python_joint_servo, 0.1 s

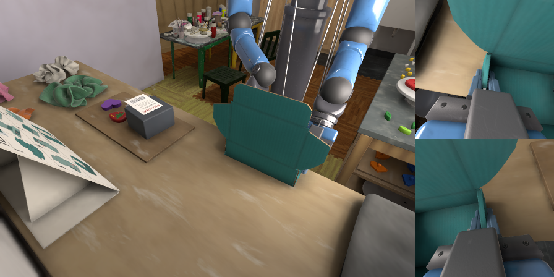R joints -42 -1 87 -37 -56 57, 501 9 809, 70 -3 -72, -3 -100 1, 13. L joints 2 -13 101 5 -46 -7, 509 217 817, 66 -3 -75, -5 -100 0, 16. Torso joints 732. Base. Camera 1021 244 1286, -65 -41 -64, -54 84 1
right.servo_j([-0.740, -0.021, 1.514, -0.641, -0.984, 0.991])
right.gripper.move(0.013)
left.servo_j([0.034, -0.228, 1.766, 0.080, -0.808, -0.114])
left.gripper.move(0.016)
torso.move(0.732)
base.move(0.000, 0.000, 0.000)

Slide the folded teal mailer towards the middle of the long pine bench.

right.servo_j([-0.748, -0.013, 1.454, -0.706, -0.947, 1.064])
right.gripper.move(0.004)
left.servo_j([0.033, -0.244, 1.735, 0.061, -0.684, -0.111])
left.gripper.move(0.000)
torso.move(0.730)
base.move(0.000, 0.000, -0.001)
